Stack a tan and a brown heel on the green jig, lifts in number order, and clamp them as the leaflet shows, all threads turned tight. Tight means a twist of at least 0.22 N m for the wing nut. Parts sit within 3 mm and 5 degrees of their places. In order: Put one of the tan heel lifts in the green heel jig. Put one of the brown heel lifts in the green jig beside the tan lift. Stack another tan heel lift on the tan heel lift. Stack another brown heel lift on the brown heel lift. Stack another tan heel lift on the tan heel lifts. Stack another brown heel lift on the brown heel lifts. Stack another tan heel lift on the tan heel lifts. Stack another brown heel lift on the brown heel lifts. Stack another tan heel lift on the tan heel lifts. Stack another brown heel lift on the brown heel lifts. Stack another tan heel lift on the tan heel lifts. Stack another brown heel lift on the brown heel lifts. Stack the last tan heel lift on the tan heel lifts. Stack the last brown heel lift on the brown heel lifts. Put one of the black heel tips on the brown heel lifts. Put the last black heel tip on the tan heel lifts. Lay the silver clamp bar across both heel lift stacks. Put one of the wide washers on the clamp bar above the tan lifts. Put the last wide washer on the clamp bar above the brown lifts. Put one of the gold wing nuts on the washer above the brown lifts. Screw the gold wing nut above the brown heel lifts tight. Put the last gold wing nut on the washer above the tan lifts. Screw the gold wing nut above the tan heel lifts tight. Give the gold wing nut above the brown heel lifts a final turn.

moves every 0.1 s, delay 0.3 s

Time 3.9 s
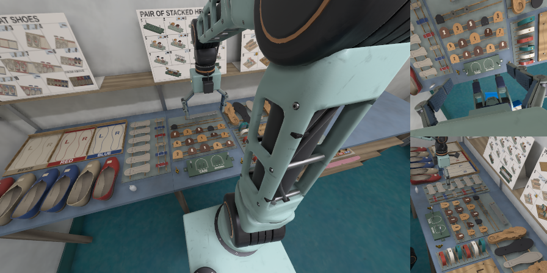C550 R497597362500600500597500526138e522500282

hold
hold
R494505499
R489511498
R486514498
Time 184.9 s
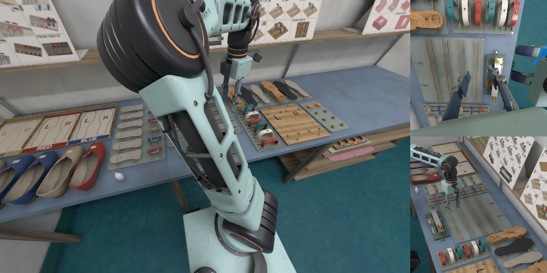C550 R522589372500600500553500415050e485513293

done
